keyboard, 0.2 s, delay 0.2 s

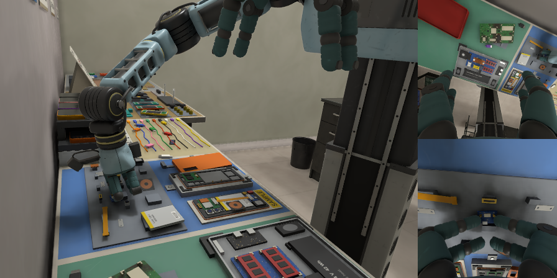R -162 352 584, 15 98 8, -48 0 88, 17, tips 19 -16 109, 19 17 109, -19 11 106, -19 -11 106. L 73 6 321, 0 100 0, -70 0 71, 112, tips 19 66 131, 19 -66 131, -19 -66 131, -19 66 131. Base. Camera 356, 2 32 95, 100 -7 0

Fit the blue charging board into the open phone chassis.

R> d15 r14 w8 x15
